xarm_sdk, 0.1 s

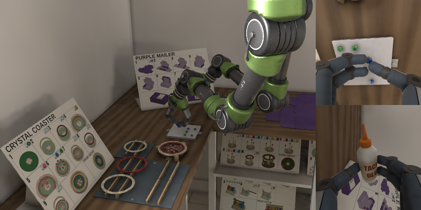R 579 -382 932, 90 38 -21, 18 12 98, 26, tips 0 -22 145, 12 21 146, -12 22 146. L 509 -180 828, -3 0 -100, 100 -6 -3, 0, tips 0 9 129, 12 -11 131, -12 -7 130. Base. Camera -30 1235 1546, 38 -84 -38, -92 -39 -5
right.set_servo_cartesian([578.6, -381.8, 932.0, 102.1, 2.6, 113.3])
right.set_gripper_position(176)
right.move_thumb(0.0, -21.7, 145.4)
right.move_index(11.5, 21.5, 146.3)
right.move_middle(-11.5, 21.6, 146.4)
left.set_servo_cartesian([509.1, -179.6, 827.9, -178.1, 0.0, 86.3])
left.set_gripper_position(2)
left.move_thumb(0.0, 8.8, 129.3)
left.move_index(11.5, -10.5, 131.4)
left.move_middle(-11.5, -6.7, 130.3)
base.move(0.0, 0.0, 0.0)

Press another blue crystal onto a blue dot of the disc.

right.set_servo_cartesian([578.6, -381.8, 932.1, 102.2, 2.6, 113.2])
right.set_gripper_position(77)
right.move_thumb(0.0, -13.9, 143.2)
right.move_index(11.5, 16.3, 145.3)
right.move_middle(-11.5, 13.7, 144.4)
left.set_servo_cartesian([501.3, -115.7, 828.1, -178.0, -0.1, 86.8])
left.set_gripper_position(0)
left.move_thumb(0.0, 6.8, 128.2)
left.move_index(11.5, -6.9, 129.7)
left.move_middle(-11.5, -6.6, 130.3)
